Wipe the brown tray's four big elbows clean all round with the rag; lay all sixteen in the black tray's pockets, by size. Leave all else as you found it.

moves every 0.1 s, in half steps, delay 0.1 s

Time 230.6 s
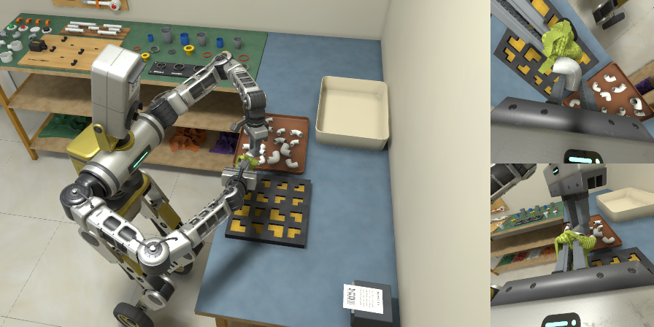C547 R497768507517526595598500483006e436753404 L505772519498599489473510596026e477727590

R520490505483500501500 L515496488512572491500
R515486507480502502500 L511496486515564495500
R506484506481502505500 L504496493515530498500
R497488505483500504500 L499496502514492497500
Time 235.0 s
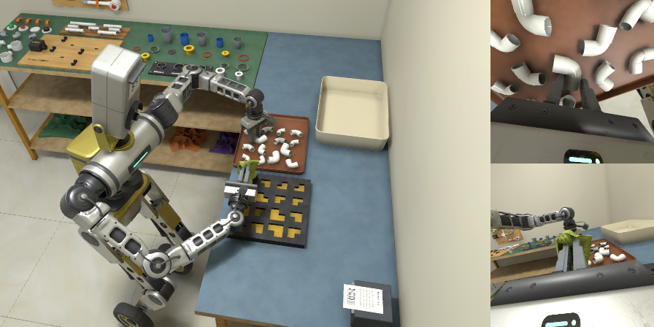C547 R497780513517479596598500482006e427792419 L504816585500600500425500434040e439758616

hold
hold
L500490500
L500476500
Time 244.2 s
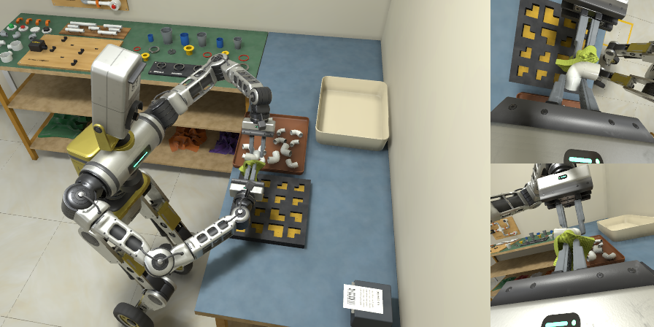C547 R504774508517489598598500483006e433781416 L506773517493592461404505529026e472734598

R524486496488502500500 L506496490505544480500
R512474496482502503500 L503498495514520490500
R499474497481500505500 L499498502516492501500
R489482503483498504500 L496500507516468508500
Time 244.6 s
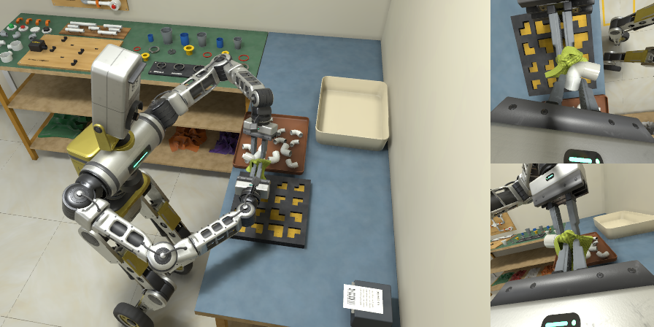C547 R507770507518501598598500482006e436772414 L507772516494595470412509546026e475731594

R481490505487500502500 L493502512513448513500
R474496505490500501500 L489502514512436515500
R476500504489500503500 L484500514511424516500e491490506
R486500501488500504500 L480500513513414517500e490484505
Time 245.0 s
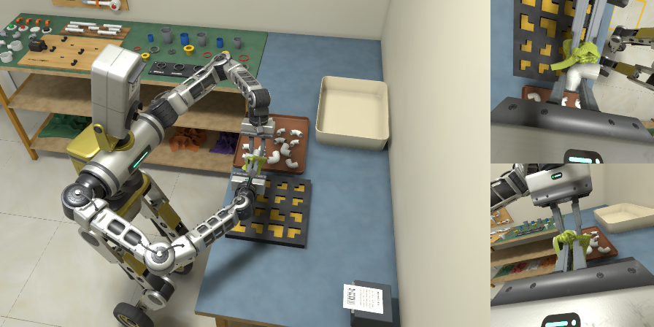C547 R503769507518510598598500482006e436766409 L505772519496597477400497505026e474730595

R495500497486500503500 L477498511515404518500
R500500496485500502500 L474498508516402517500
R498494496485498502500 L476496504513408513500
R488492500485498502500 L477496500513418510500
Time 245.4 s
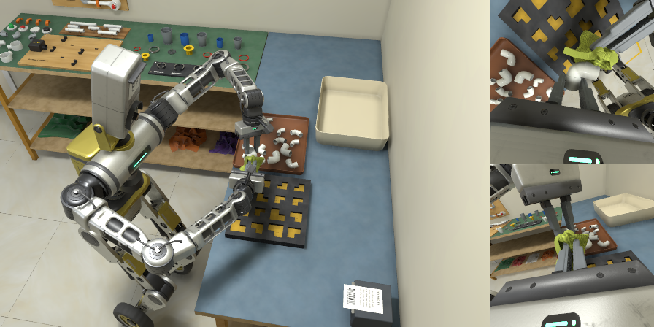C547 R502768506518521596598500482006e437759407 L500772521497599485420489441026e473727595

R480492506486500503500 L480496495512422507500
R479496511486500503500 L481496493513422506500e506476483
R484492511485500502500 L482496491515424502500e506468478
R490486513482500503500 L485496491516434501500e508464472
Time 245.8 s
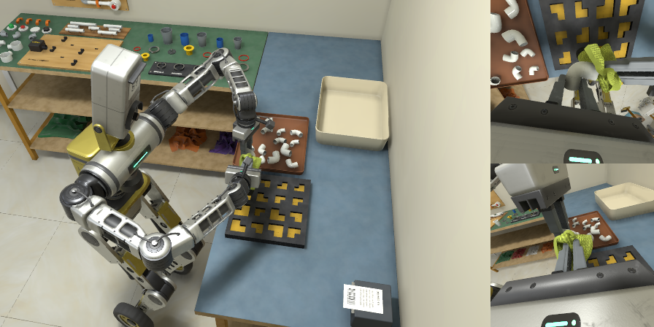C547 R499767508517531593598500482006e437749406 L496771519500600495465495407026e475722591

R497486508481500505500 L493496496515470498500
R501488506482500503500 L502496501513506498500
R502492504 L503498502507516500500
R502498501497500501500 L502500501
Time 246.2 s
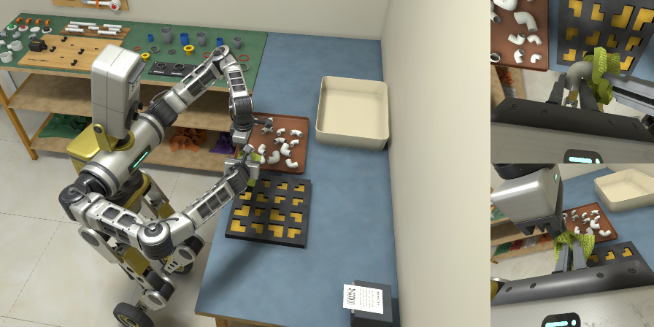C547 R498764509516542589598500482006e438739408 L495771519501600504473504404026e476718587

R502500501
L500500500500500500500
hold
hold
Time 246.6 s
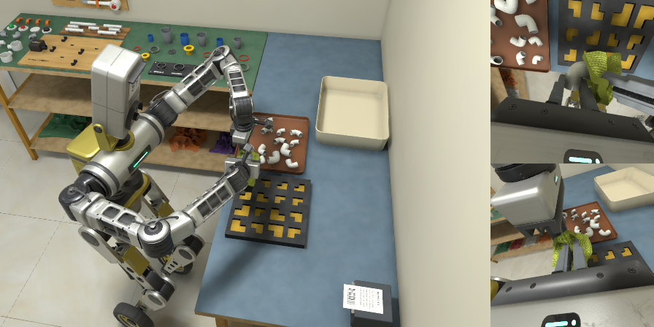C547 R499764509516542589598500482006e439739409 L495771519501600504472504404026e476719587

R508498517 L502500501500512500500
R515496533 L505500503500526500500
R520498543503498499500 L512498503496544502500
R525506539507500500500 L517498503492558502500
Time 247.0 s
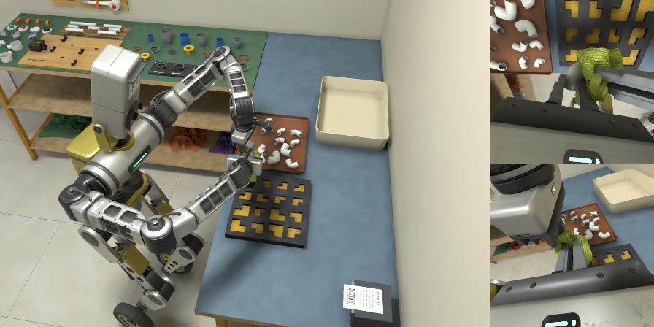C547 R501763514516542589598500482006e441740414 L496771520500600504455504411026e477720587

R534512514510500499500 L520500505490568501500
R534514490510500499500 L521500504492572502500
R519510477508500498500 L514500499494554501500
R498504473 L507500500496528500500
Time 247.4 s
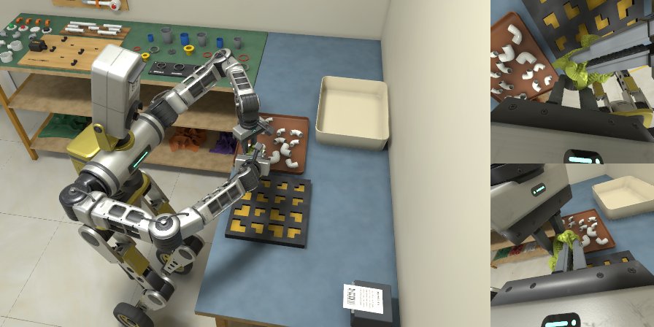C547 R507765513516535592598500482006e443747417 L500771521499600498420499441026e477724589

R480498471503500499500 L500498500496502500500e494498506
R472496469 L496502502497490501500
R479492459498500499500e480486460 L499512509500500500500
R490492444493500500500e478478460 L504526509501520498500
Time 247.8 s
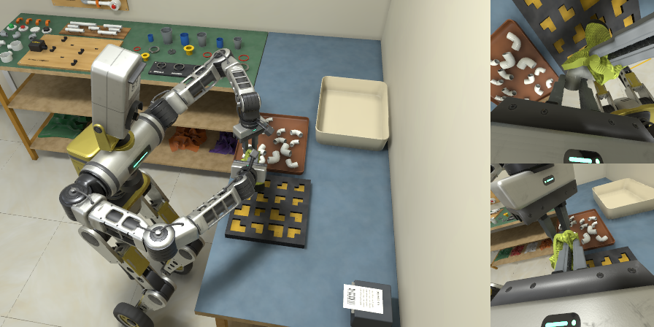C547 R503764506517535592598500482006e439746408 L500772522500600497419498442026e476724591

R497502421479500504500e479458466 L499544471501542498500
R499516398463500507500 L492558425503560499500
R504524383452500510500 L488562401504566498500
R506528379444500510500 L488562398502566497500
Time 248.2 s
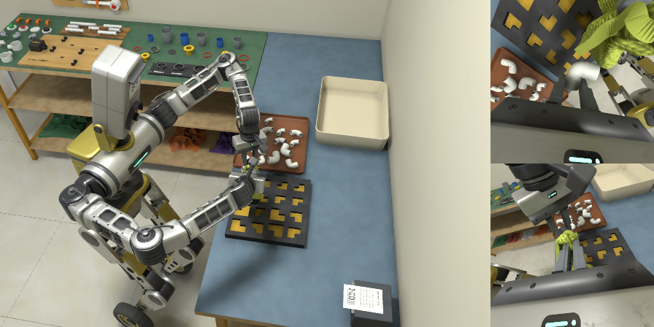C547 R503767486515556581598500482006e434736402 L499783509500600499403499477026e483724580

R506530379443500509500 L490566407501562498500e545502408
R507530378443500509500 L490568417500554500500e536510414
R507530375442500511500 L494566445500536500500e525520440
R506528377442500511500 L498560473498518499500e514524469
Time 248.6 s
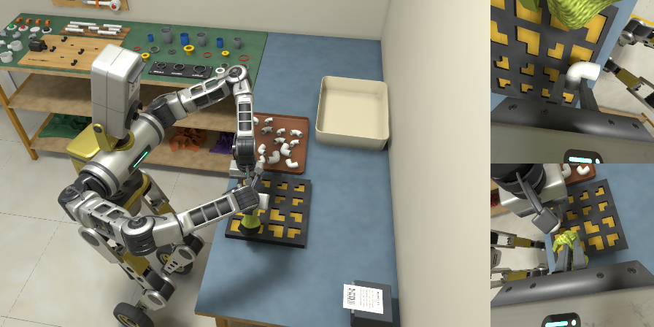C547 R504773459509585551598500482006e432725403 L497797492500600501401500516026e491726562

R506526377442500511500 L499542490498506499500
R506528379443498509500 L499524497
R506544391448498508500 L500510500
R504562413458500507500
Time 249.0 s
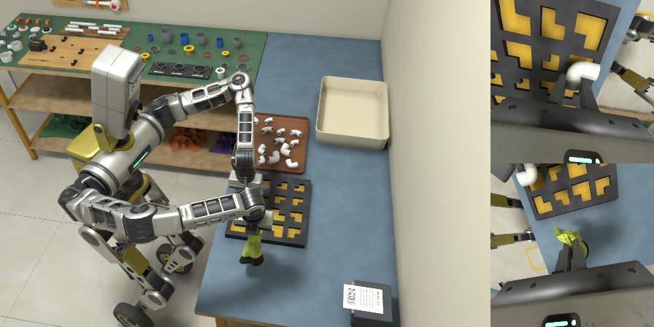C547 R505780434503599513598500482006e434721408 L496804491500600500402500518026e492729560

R503580445474500505500
R502586473487500502500
R501590491494500501500e511534502
R500586500 L500500500
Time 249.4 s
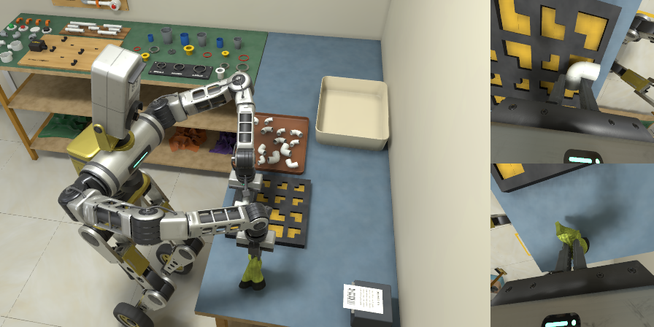C547 R505798425500600500598500482006e436728409 L496804491500600500402500518026e492729560

R501576503
R500564500
R500544500
R500526500500500500540
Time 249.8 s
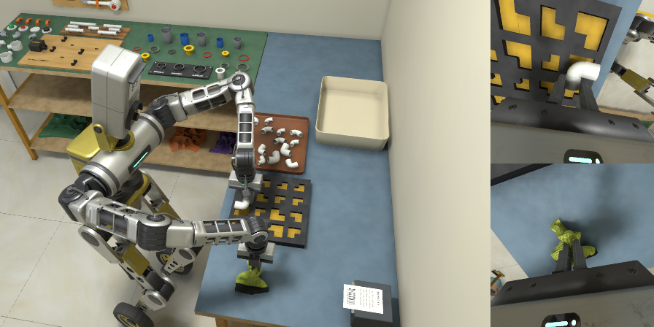C547 R505812426500600500598500482006e438735409 L496804491500600500402500518026e492729560

R500512500500500500540
R500504500500500500540
R500500500501500498513
hold
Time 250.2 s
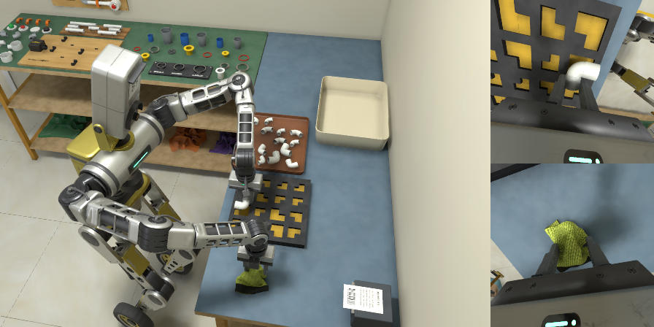C547 R505813426500600500598500482055e438736409 L496804491500600500402500518026e492729560

R500498500500500500500
hold
hold
hold
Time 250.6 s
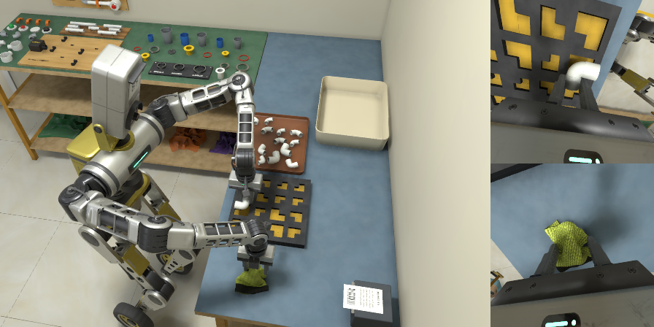C547 R505813426500600500598500482055e438736409 L496804491500600500402500518026e492729560

R500486500 L500516500
R500468500 L502530501
R500442500 L502536501
R500424500 L500532500
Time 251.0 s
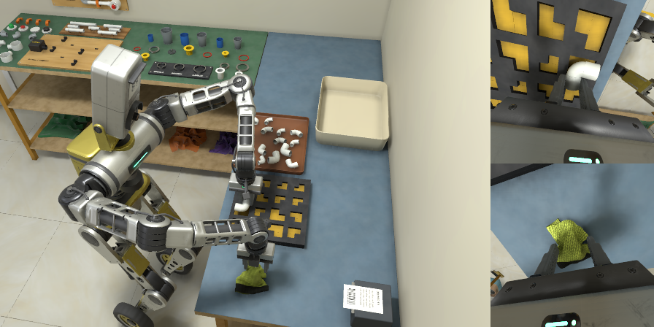C547 R505806426500600500598500482055e437732409 L497809491500600500402500518026e493731560

R500414500 L498524499
R500418500 L500514500
R500434500 L502508501
R500456500 L500504500500500500510
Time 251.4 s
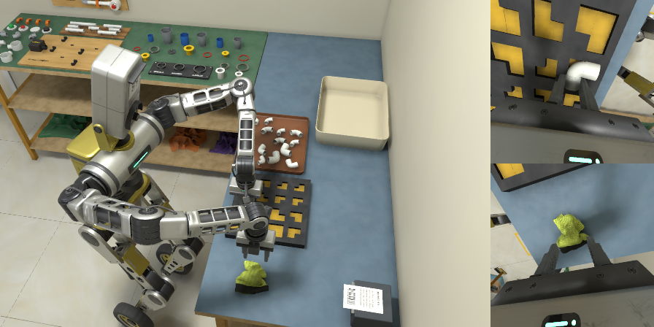C547 R505789426500600500598500482055e435724409 L497813491500600500402500518026e493733559

R500480500 L500502500500500500508
hold
hold
R498500499 L500498500
